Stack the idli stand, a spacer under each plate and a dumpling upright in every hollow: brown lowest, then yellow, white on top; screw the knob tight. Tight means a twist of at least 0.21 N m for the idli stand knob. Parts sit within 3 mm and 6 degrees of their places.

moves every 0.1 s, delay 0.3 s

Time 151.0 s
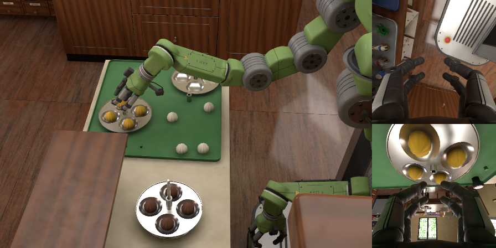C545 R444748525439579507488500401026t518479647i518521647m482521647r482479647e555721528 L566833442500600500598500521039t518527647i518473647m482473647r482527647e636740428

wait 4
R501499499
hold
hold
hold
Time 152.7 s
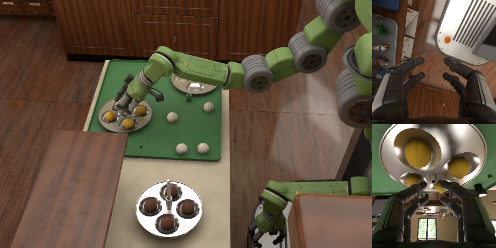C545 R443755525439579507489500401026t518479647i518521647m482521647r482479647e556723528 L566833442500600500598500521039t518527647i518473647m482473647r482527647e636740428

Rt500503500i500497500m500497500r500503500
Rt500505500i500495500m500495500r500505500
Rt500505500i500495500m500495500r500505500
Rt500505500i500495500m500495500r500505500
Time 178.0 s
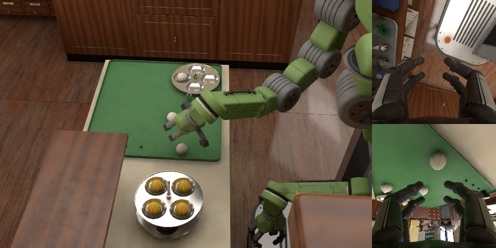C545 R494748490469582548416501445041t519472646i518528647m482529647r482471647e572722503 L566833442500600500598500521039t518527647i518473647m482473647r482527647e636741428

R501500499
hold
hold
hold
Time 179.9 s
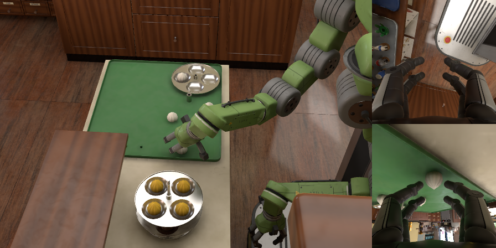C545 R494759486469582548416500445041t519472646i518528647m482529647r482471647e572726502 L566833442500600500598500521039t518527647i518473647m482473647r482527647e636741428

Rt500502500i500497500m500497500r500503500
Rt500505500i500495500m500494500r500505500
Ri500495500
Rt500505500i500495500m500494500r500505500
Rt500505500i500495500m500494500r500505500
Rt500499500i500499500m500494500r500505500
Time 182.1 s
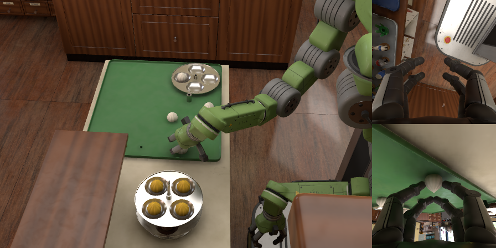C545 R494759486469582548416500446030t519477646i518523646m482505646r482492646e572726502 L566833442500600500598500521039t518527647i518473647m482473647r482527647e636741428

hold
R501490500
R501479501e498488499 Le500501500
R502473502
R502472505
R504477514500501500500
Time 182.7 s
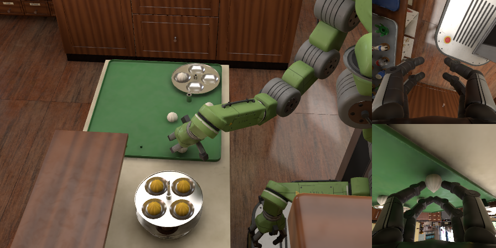C545 R494756486468582548416500446028t519478646i518522646m482504646r482492646e572726502 L566833442500600500598500521039t518527647i518473647m482473647r482527647e636741428

R508485525500502499500
R512493537500503500500
R515498547500505500500
R516501551501505500500
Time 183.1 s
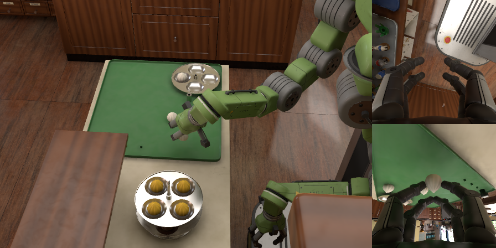C545 R495745492469582548416500446028t519478646i518522646m482504646r482492646e573721505 L566833442500600500598500521039t518527647i518473647m482473647r482527647e636741428

R516501552501505500500
R516502552501505499500
R515502552501505499500
R515502552501505500500
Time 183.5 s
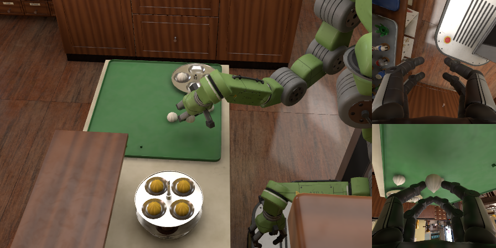C545 R502745513472582550412499452028t519478646i518522646m482504646r482492646e581726516 L566833442500600500598500521039t518527647i518473647m482473647r482527647e636741428

R516502552501505500500
R516502551500505500500e517506518
R516502552501505500500e517504516
R516502552501505500500
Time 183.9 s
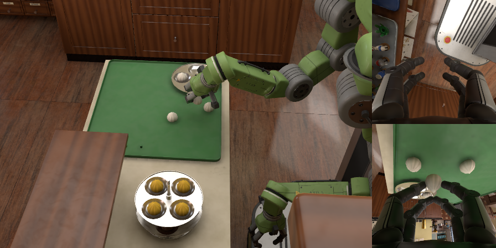C545 R508746533475582551410499457028t519478646i518522646m482504646r482492646e587729524 L566833442500600500598500521039t518527647i518473647m482473647r482527647e636741428

R515501551501505500500
R514501548501505499500
R514501543501504499500
R510501532501503500500
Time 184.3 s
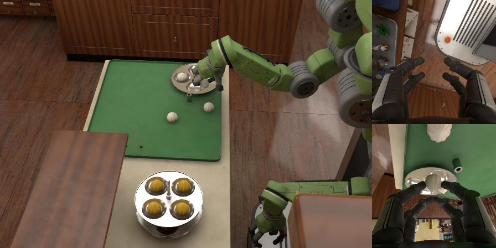C545 R515747556479582553407499463028t519478646i518522646m482504646r482492646e595732531 L567833442500600500598500521039t518527647i518473647m482473647r482527647e636741428

R506501519
R503500510
R503500506500501500500
R502499503
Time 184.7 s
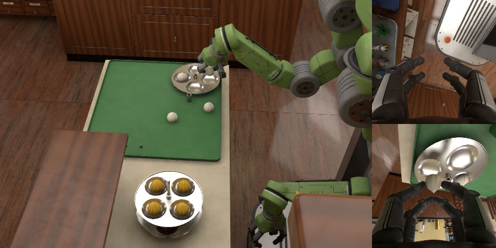C545 R520747572482582554405500468028t519478646i518522646m482504646r482492646e598734534 L567833442500600500598500521039t518527647i518473647m482473647r482527647e636741428

R501499502
hold
hold
hold
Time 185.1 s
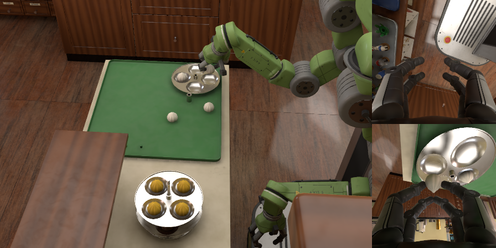C545 R521747575482582554405500469028t519478646i518522646m482504646r482492646e598734535 L567833442500600500598500521039t518527647i518473647m482473647r482527647e636741428

hold
hold
R500500499
hold
R501500499
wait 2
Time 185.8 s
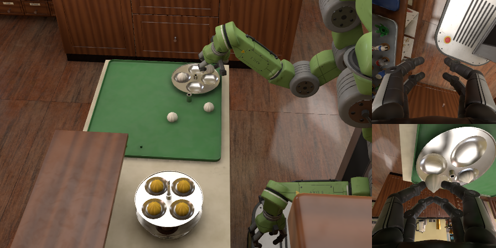C545 R521747575482582554405500469028t519478646i518522646m482504646r482492646e598734535 L567833442500600500598500521039t518527647i518473647m482473647r482527647e636741428

R500508500
R500516500
R500518500
R500518500
R500514500
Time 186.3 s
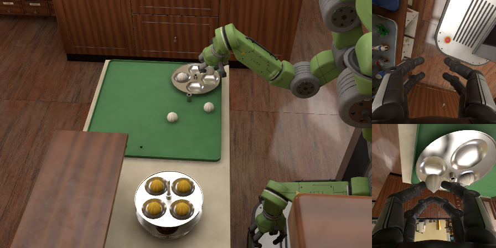C545 R521751575482582554405500469028t519478646i518522646m482504646r482492646e599736535 L567833442500600500598500521039t518527647i518473647m482473647r482527647e636741428

R501509500t500504499i500495498m500493497r500506497
R501504500t500501499i500498499m500498499r500502499
Rt500499500i500501500m500501500r500499500
Rt500498500i500501500r500499500
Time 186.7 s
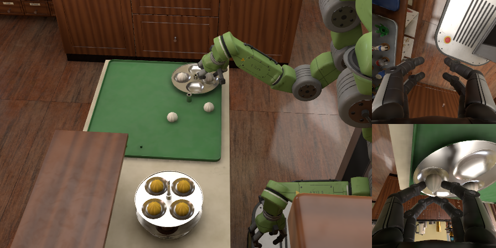C545 R521757575482582554405500469028t519478646i518522646m482504646r482492646e601738535 L567833442500600500598500521039t518527647i518473647m482473647r482527647e636741428

Rt500498500i500502500m500502500r500498500
Rt500498500i500503500m500502500r500498500
Rt500495500i500506500m500507500r500493500
Rm500513500r500487500
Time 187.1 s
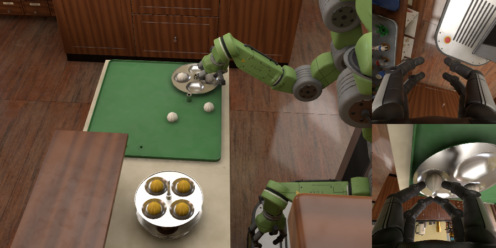C545 R521758575482582554405500469031t519476646i518523646m482506647r482491646e601738534 L567833442500600500598500521039t518527647i518473647m482473647r482527647e636741428

Rt500498500i500502500m500517500r500486500
Ri500499500m500514500
Ri500497500
hold
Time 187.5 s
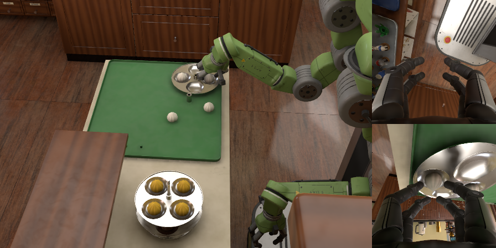C545 R521758575482582554405500469040t519472646i518528646m482517647r482480646e601738534 L567833442500600500598500521039t518527647i518473647m482473647r482527647e636741428

hold
R501490500t500497500i500502500m500504500r500496500
R500480499m500503500
R500474496t500499500r500497500
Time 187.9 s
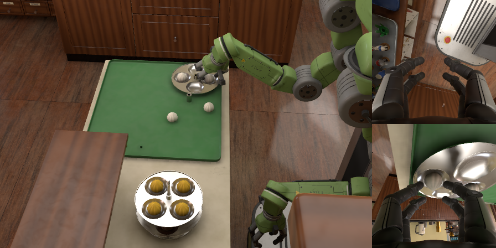C545 R521758575482582554405500469038t519472646i518526646m482525647r482475647e601738534 L567833442500600500598500521039t518527647i518473647m482473647r482527647e636741428

R500473491t500501500
R499483477500498500500
R498494463500496500500
R498500453500495500500
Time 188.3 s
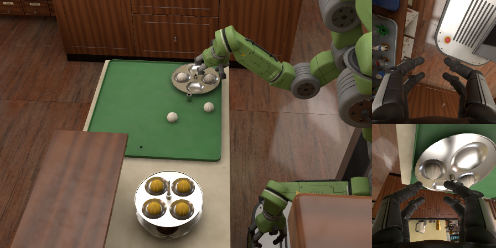C545 R521747573482582554405500469042t519470646i518528646m482528647r482471647e598735534 L567833442500600500598500521039t518527647i518473647m482473647r482527647e636741428

R498503448500495500500
R498505449500495500500
R498504453500495500500e498493492 Le500501500
R498503466
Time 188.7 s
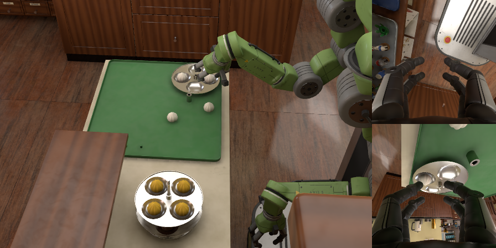C545 R519747553478582553407500462041t519471646i518528646m482528647r482471647e599733531 L567833442500600500598500521039t518527647i518473647m482473647r482527647e636741428

R499502480499498500500
R500501489
R500501494
R500500496
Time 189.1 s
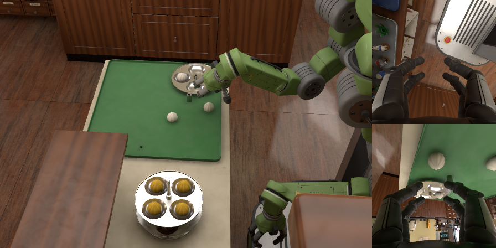C545 R518748539476581553409500458041t519471646i518528646m482528647r482471647e598731529 L566833442500600500598500521039t518527647i518473647m482473647r482527647e636741428

R500500498500499500500
R500500499
hold
hold
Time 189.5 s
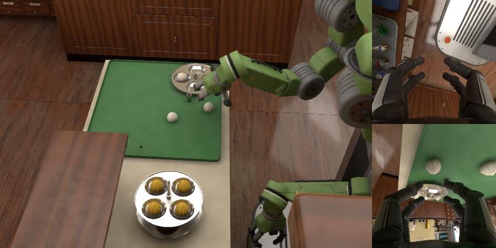C545 R518748536475582552410500457041t519471646i518528646m482528647r482471647e598731528 L567833442500600500598500521039t518527647i518473647m482473647r482527647e636741428

hold
R502507500
R502515500
R501518500
R501517500
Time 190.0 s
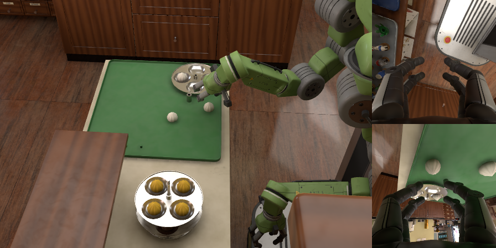C545 R518748536475582552410500457041t519471646i518528646m482528647r482471647e598731528 L567833442500600500598500521039t518527647i518473647m482473647r482527647e636741428

R501516500499500500500
R501513500
R501507500
hold
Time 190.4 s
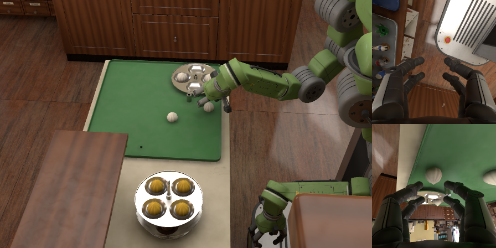C545 R518756536475582552410500457041t519471646i518528646m482528647r482471647e600735529 L567833442500600500598500521039t518527647i518473647m482473647r482527647e636741428

hold
Rt500502500i500498500m500497500r500503500
Rt500504500i500496500m500495500r500505500
Rm500495500
Rt500504500i500496500m500495500r500505500
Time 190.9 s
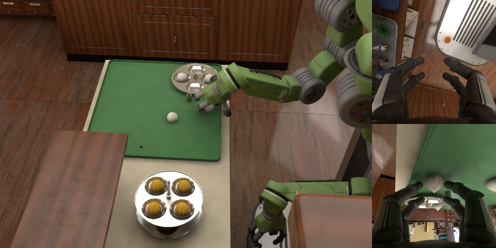C545 R518759536475582551410500457041t519471646i518528646m482528647r482471647e600737529 L567833442500600500598500521039t518527647i518473647m482473647r482527647e636741428

Rt500504500i500496500m500495500r500505500
Ri500496500m500495500r500505500
Rt500499500i500501500m500495500r500505500
Rm500495500r500505500
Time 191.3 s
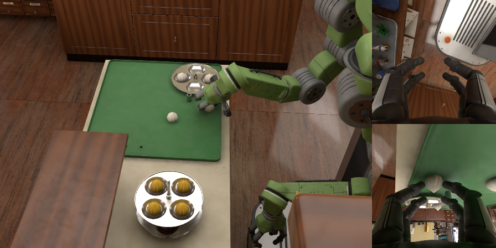C545 R518759536475582551410500457032t519476646i518524646m482522647r482478647e600737529 L567833442500600500598500521039t518527647i518473647m482473647r482527647e636741428

Rm500495500r500505500
Rm500495500r500505500
Rm500495500r500505500
Rm500495500r500505500
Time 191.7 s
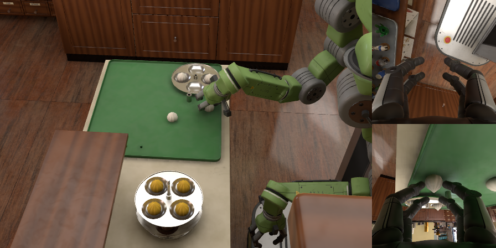C545 R518759536475582551410500457034t519475646i518525646m482516647r482483647e600737529 L567833442500600500598500521039t518527647i518473647m482473647r482527647e636741428

Rm500495500r500505500
Rm500495500r500505500
Rm500495500r500505500
Rm500495500r500505500
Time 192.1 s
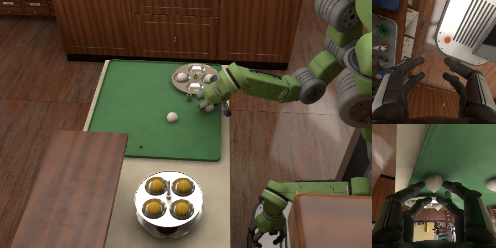C545 R518759536475582551410500457034t519475646i518525646m482511647r482488647e600737529 L567833442500600500598500521039t518527647i518473647m482473647r482527647e636741428

Rt500503499i500496499m500496498r500504498
Rt500507499i500490498m500492496r500508496
Rt500504500i500496500m500497499r500503499
Rt500501500i500498500m500495499r500504499
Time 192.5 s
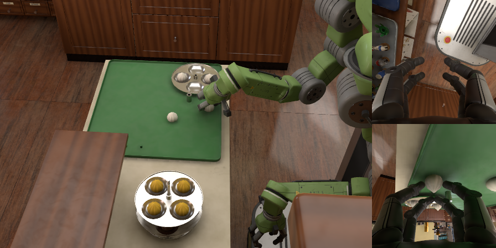C545 R518759536475582551410500457034t519475646i518525646m482507647r482493647e600737529 L567833442500600500598500521039t518527647i518473647m482473647r482527647e636741428

Rt500504498i500493498m500491496r500509496
hold
Rt500505499i500492498m500490496r500511496
Rm500490496
hold
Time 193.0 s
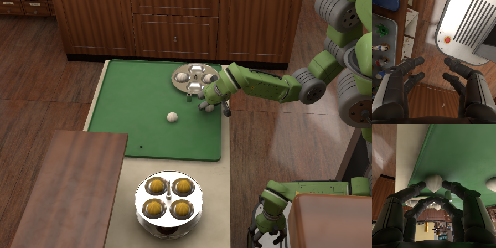C545 R518759536475582551410500457030t519477646i518523646m482505647r482494647e600737529 L567833442500600500598500521039t518527647i518473647m482473647r482527647e636741428

Rt500505499
Ri500493498
R500499500
R500491500
R500482501
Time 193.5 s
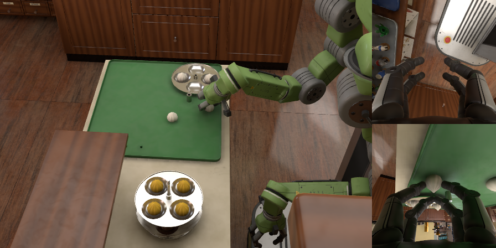C545 R518759536475582551410500457028t519478646i518522646m482506647r482494647e600737529 L567833442500600500598500521039t518527647i518473647m482473647r482527647e636741428

R501477501
R500474502
R496477509500501500500
R492483519500503499500
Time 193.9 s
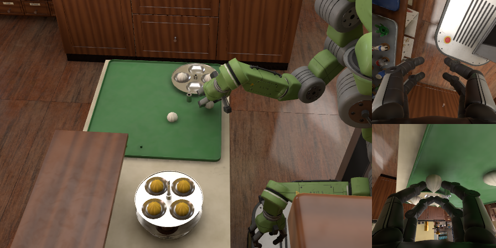C545 R518753536475582551410500457028t519478646i518522646m482506647r482494647e599734529 L567833442500600500598500521039t518527647i518473647m482473647r482527647e636741428

R487492531501505499500
R483500539501506500500
R482504541500506501500
R484503538500505501500
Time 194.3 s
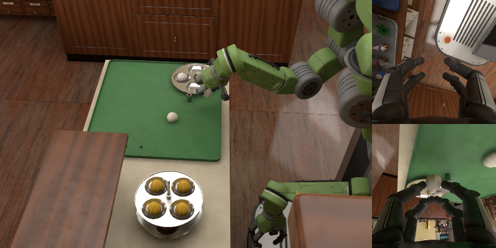C545 R515745544478582552408500460028t519478646i518522646m482506647r482494647e594730529 L567833442500600500598500521039t518527647i518473647m482473647r482527647e636741428

R489502527501503501500
R494501516501502501500
R497500508
R499500505500501500500
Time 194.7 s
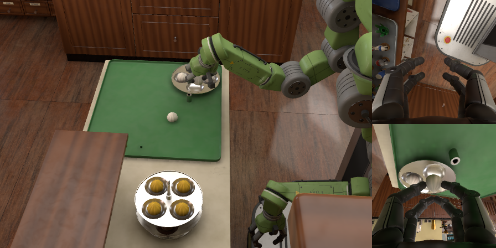C545 R508747559482582554406500467027t519478646i518521646m482506647r482494647e588732531 L566833442500600500598500521039t518527647i518473647m482473647r482527647e636741428

R500500503
R500499502
hold
hold
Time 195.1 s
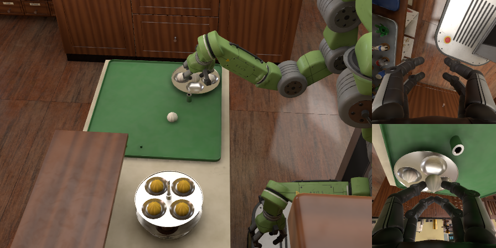C545 R507747562483582555405500469027t519478646i518521646m482506647r482494647e586732532 L567833442500600500598500521039t518527647i518473647m482473647r482527647e636741428

hold
R500508500
R500517500
R500519500
R500518499
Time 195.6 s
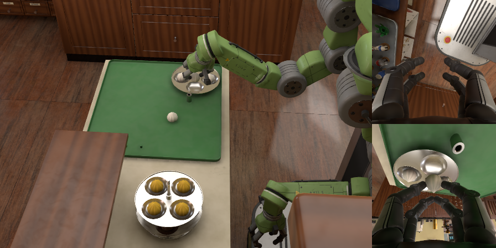C545 R507747563483582555405500469027t519478646i518521646m482506647r482494647e586732532 L566833442500600500598500521039t518527647i518473647m482473647r482527647e636741428

R501514500
R501509500i500495499m500491497r500508497
R501504500t500501500i500498500m500497499r500503499
Rt500499500i500501500m500501500r500499500
